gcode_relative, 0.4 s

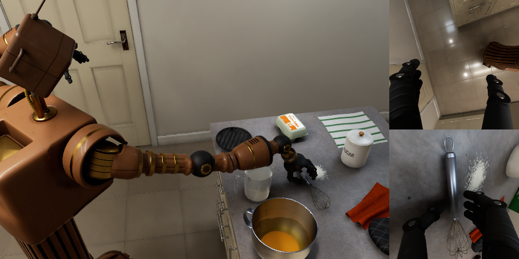R 720 -686 31, 34 -39 -86, 70 -51 50, 37, tips 0 -28 145, 23 27 146, 0 27 146, -23 27 146. L 423 380 356, 28 -23 -93, -89 -42 -17, 126, tips 0 76 145, 23 -74 147, 0 -74 147, -23 -74 147. Camera -360 -1019 1193, 58 51 -64, 62 -78 -5

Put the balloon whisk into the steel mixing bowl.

T1 G91 G1 X0.1 Y0.2 Z-3.3 A0.0 B0.0 C-0.5 S28.9
T1 M100 (thumb) 0.0 4.8 0.0
T1 M100 (index) 0.0 -5.3 -0.1
T1 M100 (middle) 0.0 -5.3 -0.1
T1 M100 (ring) 0.0 -5.3 -0.1
